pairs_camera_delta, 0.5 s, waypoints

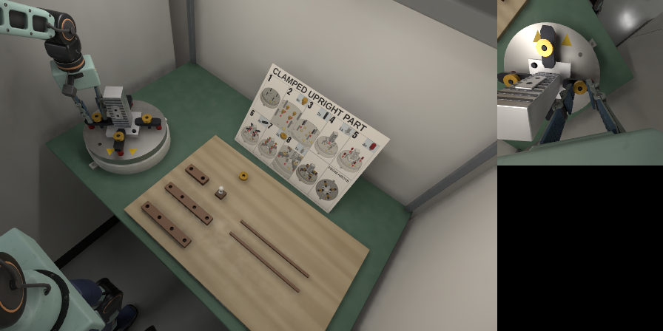R -467 -157 857, -12 54 83, -89 31 -33, 29. Base. Camera 821, 12 -54 -83

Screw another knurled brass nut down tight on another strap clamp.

position x=-1 y=+0 z=+0 rotation rx=+6.5 ry=-29.5 rz=-45.2 grip=+9 | base forward=+0 left=+0 turn_left=+0.0
